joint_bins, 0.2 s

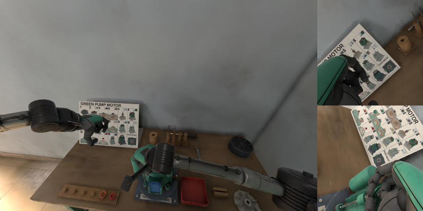R joints 52 23 -80 118 29 -73 45, 335 99 211, 0 -1 -100, 71 71 0, 0, tips 16 36 106, 22 56 108, 7 45 76, -10 41 69, -21 39 62. L joints 17 99 -24 137 63 -49 48, 388 281 317, 1 -1 -100, -99 15 -1, 21, tips 17 -22 106, 17 -72 107, 7 -43 74, -10 -40 66, -21 -39 60. Torso joints 376. Base. Camera 98 10 692, 82 9 -57, 11 -99 0

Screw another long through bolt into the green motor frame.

128 128 128 128 128 128 128 1 129 129 127 128 128 128 128 128 128 128 128 128 128 128 128 128 128 128 128 128 128 128 57 128 128 128 128 128 128 128 128 128 128 128 128 128 128 128 128 128 128 128
